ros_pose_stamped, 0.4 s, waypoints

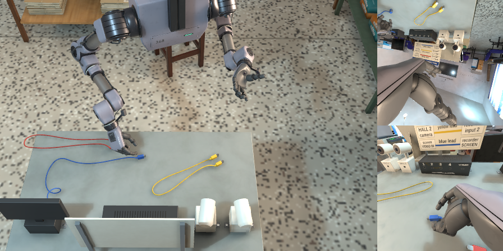R 287 -271 65, 13 60 -79, 91 -38 -14, 15, tips 15 25 124, 22 68 125, 5 43 74, -11 40 66, -27 38 59. L 336 250 335, 86 10 50, -36 82 45, 96, tips 15 12 123, 26 -105 124, 5 -106 125, -16 -106 122, -40 -102 103. Base. Camera 1294 -387 1605, -55 20 -81, 34 94 1
right_pose: {position: {x: 0.2867, y: -0.2705, z: 0.0654}, orientation: {x: -0.801, y: -0.504, z: -0.226, w: 0.232}}
right_gripper: {position: 0.0151}
right_thumb: {thumb_x: 0.0148, thumb_y: 0.0254, thumb_z: 0.1243}
right_index: {index_x: 0.0223, index_y: 0.0679, index_z: 0.1255}
right_middle: {middle_x: 0.0050, middle_y: 0.0431, middle_z: 0.0742}
right_ring: {ring_x: -0.0113, ring_y: 0.0402, ring_z: 0.0660}
right_little: {little_x: -0.0270, little_y: 0.0376, little_z: 0.0593}
left_pose: {position: {x: 0.3360, y: 0.2505, z: 0.3349}, orientation: {x: 0.107, y: 0.490, z: 0.284, w: 0.817}}
left_gripper: {position: 0.0960}
left_thumb: {thumb_x: 0.0151, thumb_y: 0.0120, thumb_z: 0.1231}
left_index: {index_x: 0.0259, index_y: -0.1054, index_z: 0.1244}
left_middle: {middle_x: 0.0050, middle_y: -0.1062, middle_z: 0.1253}
left_ring: {ring_x: -0.0161, ring_y: -0.1063, ring_z: 0.1217}
left_little: {little_x: -0.0397, little_y: -0.1021, little_z: 0.1032}
base: {forward: 0.0000, left: 0.0000, turn_left: 0.000}

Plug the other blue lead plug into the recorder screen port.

right_pose: {position: {x: 0.2918, y: -0.2666, z: 0.0547}, orientation: {x: -0.801, y: -0.504, z: -0.226, w: 0.232}}
right_thumb: {thumb_x: 0.0153, thumb_y: 0.0274, thumb_z: 0.1238}
right_index: {index_x: 0.0223, index_y: 0.0659, index_z: 0.1250}
right_middle: {middle_x: 0.0050, middle_y: 0.0431, middle_z: 0.0743}
right_ring: {ring_x: -0.0115, ring_y: 0.0402, ring_z: 0.0661}
right_little: {little_x: -0.0273, little_y: 0.0375, little_z: 0.0594}
left_pose: {position: {x: 0.3364, y: 0.2513, z: 0.3350}, orientation: {x: 0.108, y: 0.490, z: 0.284, w: 0.817}}
left_thumb: {thumb_x: 0.0150, thumb_y: 0.0120, thumb_z: 0.1231}
